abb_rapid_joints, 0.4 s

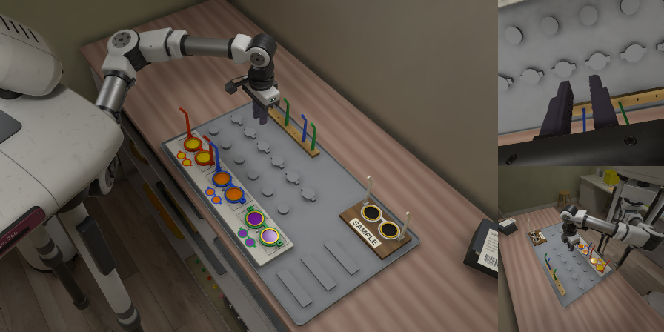R joints -33 103 80 102 75 97 128, 698 -166 181, -1 0 -100, 34 94 0, 20. Torso joints 605. Base. Camera -111 -735 1134, 52 39 -76, 59 -81 -1
MoveAbsJ [-32.7,102.6,79.7,102.0,75.0,97.4,128.5], vmax, fine, tool0;
g_MoveTo 19.6;
Set_torso [605.4];
Set_base [0.0,0.0,0.0];

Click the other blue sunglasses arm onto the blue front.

MoveAbsJ [-18.5,102.3,84.4,78.5,79.0,97.8,138.2], vmax, fine, tool0;
